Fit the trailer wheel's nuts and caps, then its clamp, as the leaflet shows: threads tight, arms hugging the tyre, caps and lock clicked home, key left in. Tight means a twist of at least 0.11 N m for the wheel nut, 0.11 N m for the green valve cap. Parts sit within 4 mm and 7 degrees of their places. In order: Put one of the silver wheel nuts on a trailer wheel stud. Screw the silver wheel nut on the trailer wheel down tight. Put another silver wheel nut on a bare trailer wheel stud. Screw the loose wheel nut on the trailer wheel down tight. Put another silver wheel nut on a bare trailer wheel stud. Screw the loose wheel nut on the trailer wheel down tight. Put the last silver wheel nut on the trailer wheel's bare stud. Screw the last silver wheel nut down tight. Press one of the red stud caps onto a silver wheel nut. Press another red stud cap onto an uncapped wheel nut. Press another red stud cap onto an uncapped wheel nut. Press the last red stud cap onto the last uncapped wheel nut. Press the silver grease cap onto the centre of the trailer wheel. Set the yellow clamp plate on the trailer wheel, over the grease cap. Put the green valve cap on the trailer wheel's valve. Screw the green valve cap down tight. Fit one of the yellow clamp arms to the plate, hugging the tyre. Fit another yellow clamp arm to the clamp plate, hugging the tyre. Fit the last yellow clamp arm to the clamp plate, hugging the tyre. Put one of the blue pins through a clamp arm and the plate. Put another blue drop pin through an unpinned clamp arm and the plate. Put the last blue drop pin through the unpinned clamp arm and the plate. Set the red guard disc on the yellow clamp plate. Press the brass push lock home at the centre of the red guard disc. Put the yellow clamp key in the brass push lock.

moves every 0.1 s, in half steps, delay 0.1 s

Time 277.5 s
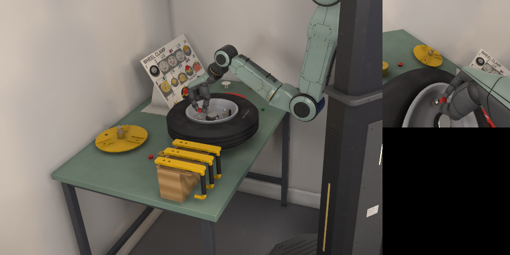C528 R493688645500600500418500558004t520540649i521571650m508554576r487551567e586663587

R494506496t503525491i504475490
R494506496t503525490i504474489
R495508498m500500499r500500499
R497506499t504525491
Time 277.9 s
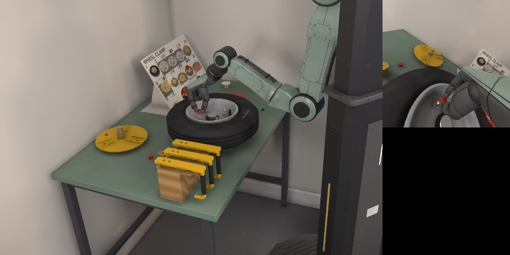C528 R492689645501600500418500558002t519541648i521571650m508554576r486551568e586663587

R497504499
R499504498
R500506500
R500506500
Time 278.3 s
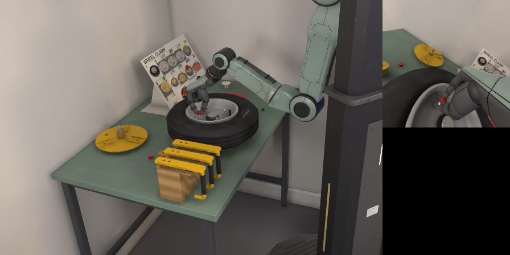C528 R492690644501600500418500558002t519541648i522570650m508554576r486551567e586663587

R500506500
R500508500
R502508499
R502510499
